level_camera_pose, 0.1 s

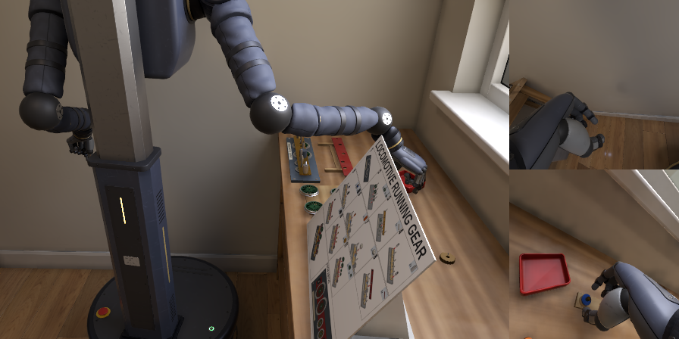R 426 611 997, 0 100 0, 96 0 -27, 22, tips 15 22 124, 15 73 126, 6 44 74, -10 40 66, -21 39 60. L -590 712 1340, 0 100 0, 59 0 -81, 10, tips 15 -29 124, 15 -64 126, 6 -44 74, -10 -40 66, -22 -39 59. Base. Camera 1418, 0 49 87, 100 -1 0
R606653499500600500596500473022t500500500i500500500m500500500r500500500l500500500 L352678585500600500559500419010t500500500i500500500m500500500r500500500l500500500 B500500500

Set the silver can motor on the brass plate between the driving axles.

R607657499500600500596500473022t500499500m500499500r500500499 Li500500499m500500499
